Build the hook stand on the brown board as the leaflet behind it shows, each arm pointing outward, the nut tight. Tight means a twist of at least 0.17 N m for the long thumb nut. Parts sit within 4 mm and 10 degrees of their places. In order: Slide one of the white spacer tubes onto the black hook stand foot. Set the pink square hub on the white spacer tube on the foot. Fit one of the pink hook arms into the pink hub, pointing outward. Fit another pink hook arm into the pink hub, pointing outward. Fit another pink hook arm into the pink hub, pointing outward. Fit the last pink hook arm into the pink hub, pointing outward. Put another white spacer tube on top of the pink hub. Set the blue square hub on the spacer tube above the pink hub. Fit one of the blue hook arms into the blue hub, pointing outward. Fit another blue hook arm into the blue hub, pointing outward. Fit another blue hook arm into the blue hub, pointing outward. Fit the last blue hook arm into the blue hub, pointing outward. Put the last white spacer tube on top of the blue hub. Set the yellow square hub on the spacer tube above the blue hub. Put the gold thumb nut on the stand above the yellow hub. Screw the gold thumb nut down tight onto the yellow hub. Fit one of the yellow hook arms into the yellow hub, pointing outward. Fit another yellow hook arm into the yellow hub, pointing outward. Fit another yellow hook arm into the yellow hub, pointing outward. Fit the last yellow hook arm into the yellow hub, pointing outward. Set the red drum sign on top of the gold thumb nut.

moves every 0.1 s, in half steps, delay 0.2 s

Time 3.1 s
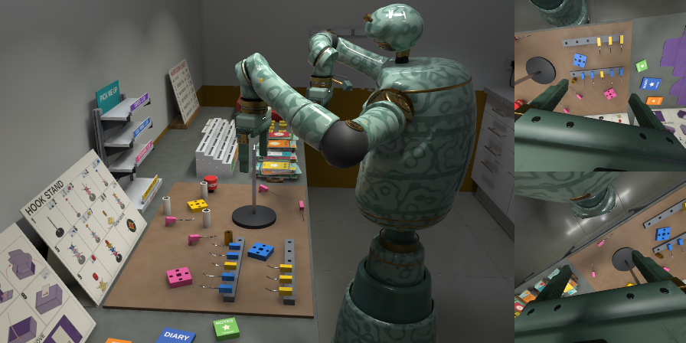C523 R550612601500600500461500408110e562555672 L499608514501600500461501408110e543578462

hold
B502497505
B506489519
B511480537
L500498504 B516472552
R500500504 B520467560
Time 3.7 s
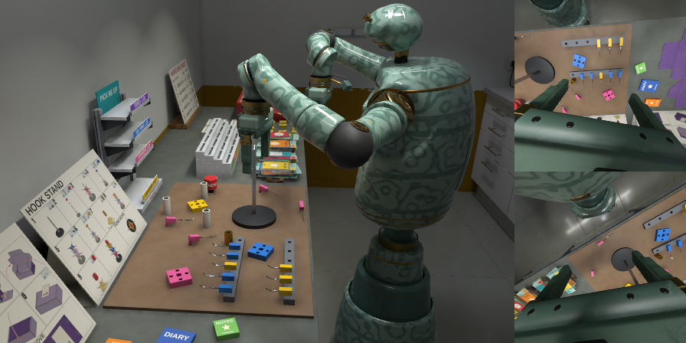C523 R549612602500600500465500407110e559555673 L502608513501600501465501406110e546578462

B521466562
B519469557
B515475546
B509483531
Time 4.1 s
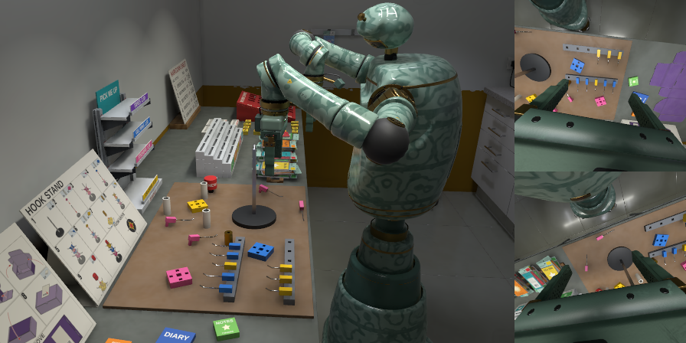C523 R543612606500600500482500402110e542555677 L512608510501600500482500402110e565578467

B504492515
R503498497 B502493512
B503485524
B505474542
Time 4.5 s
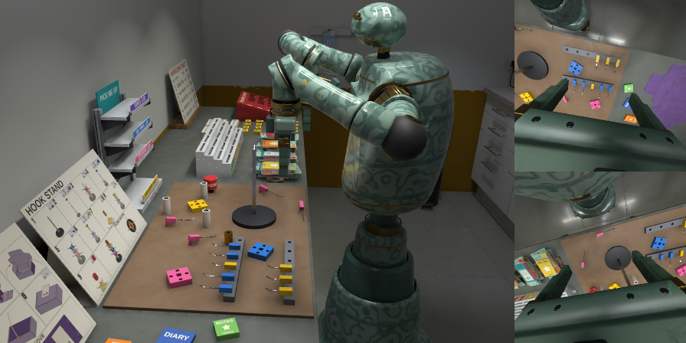C523 R540612607500600500490500401110e531555678 L518608508500600500490500400110e575578471

B508465555
B509461561
B509462561
B508467554
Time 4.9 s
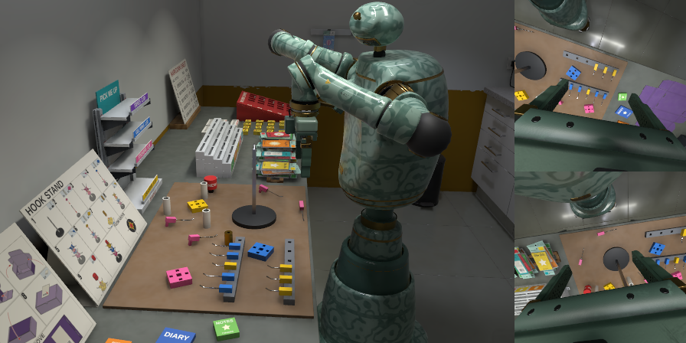C523 R539612609500600500503500400110e522555678 L530608509500600501504501400110e589578478

L501500498 B507474542
B504484526
hold
hold
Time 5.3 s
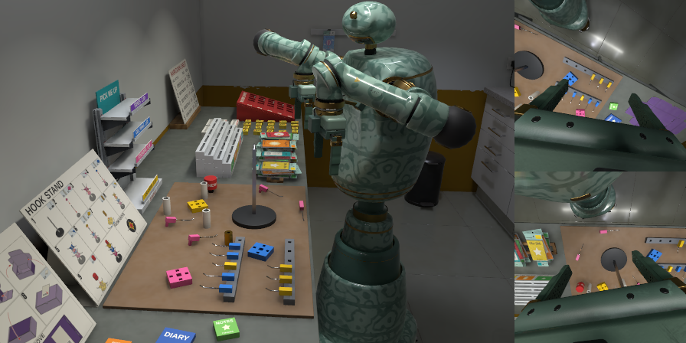C523 R537612612500600500518500402110e509555678 L543608511500600501519500402110e608578491

hold
hold
hold
hold
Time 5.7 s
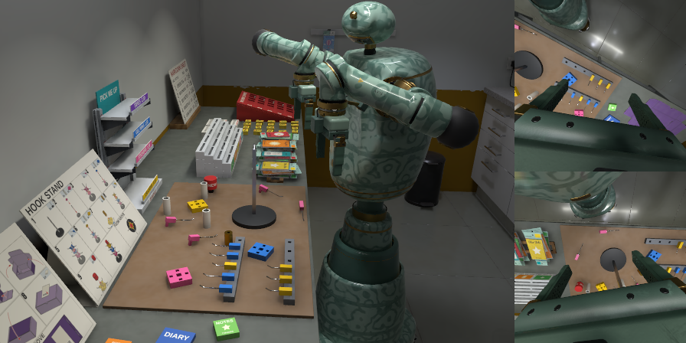C523 R537612612500600500519500402110e507555677 L544608511500600501519501402110e610578492

hold
R492508503500504500460
R478516511500512500460
R462528519500528496460
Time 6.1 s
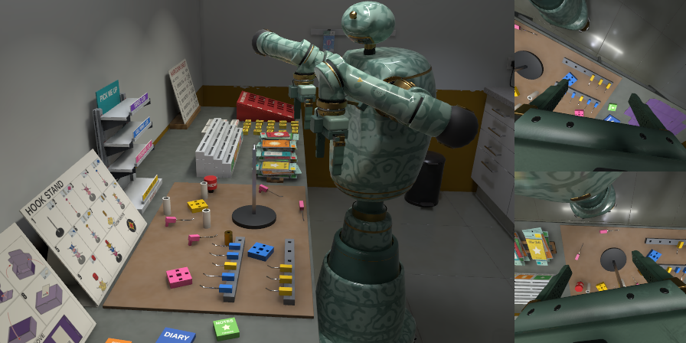C523 R537612612500600500519500402110e507555677 L544608511500600501519501402110e610578492

R448538522499544491468
R431546521498562484500
R420552521496576479500
R411556515492584477500
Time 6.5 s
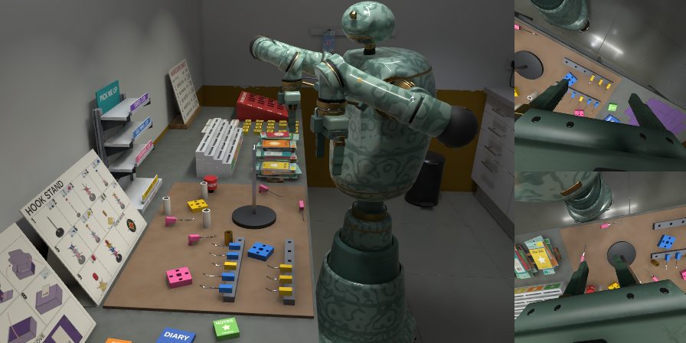C523 R527619616505600499493500400045e505561684 L544608511500600501519501402110e610578492

R404558506488584476500
R400560496481584477500
R398564486478584480500
R399568473474582485500
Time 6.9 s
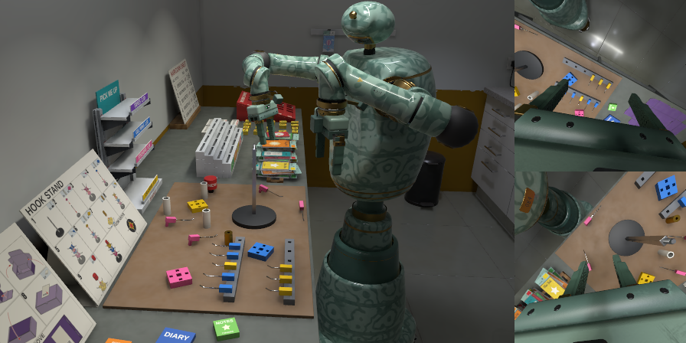C523 R507632618519597484435500424045e502576697 L544608511500600501519501402110e610578492

R399570461470580488500
R405572448468578493500
R411574437467574497500
R420574426467568501500
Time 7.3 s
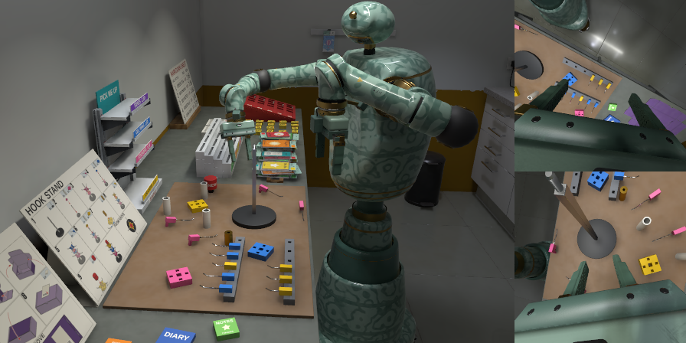C523 R485647612512589456403501475045e504595703 L544608511500600501519501402110e610578492

R430572419470562505500
R446562421475550507500
R461552432480536507500
R476536449486522507500
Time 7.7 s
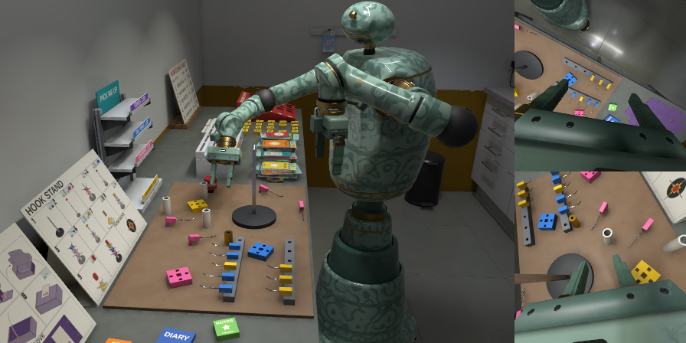C523 R468664597486577438403501524045e508613696 L544608511500600501519500402110e610578492

R487522464491512505500
R493506480496506505500
hold
hold
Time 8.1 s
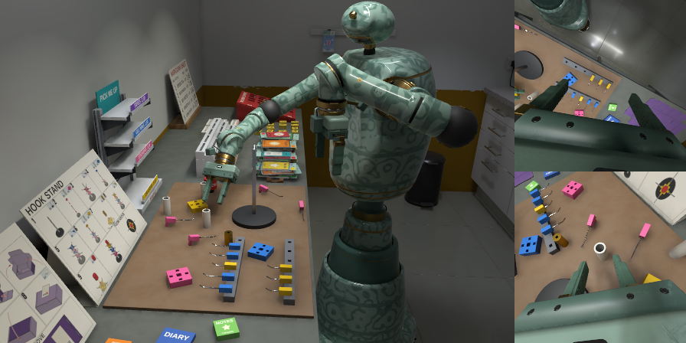C523 R463672587474571435407501538045e512622686 L544608511500600501519500402110e610578492

hold
hold
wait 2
R501496498
hold
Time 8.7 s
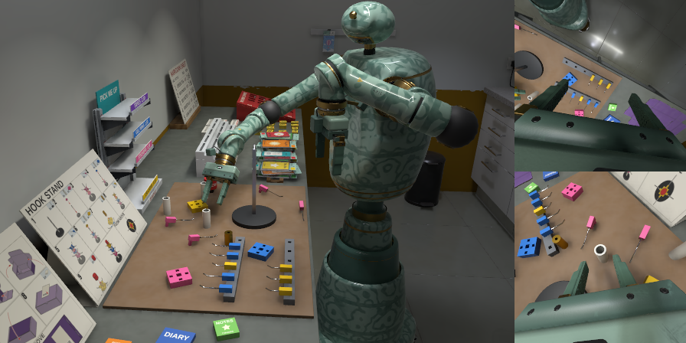C523 R463672587473571435408500538045e512622685 L544608511500600501519501402110e610578492

hold
hold
R497506497
R493516491
R490526483
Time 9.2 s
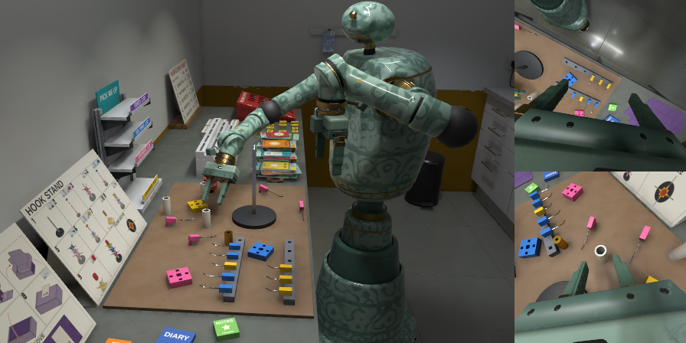C523 R463672587473571435408500538045e512622685 L544608511500600501519501402110e610578492

R487530475500502500500
R488528476
R491524479
R495516487
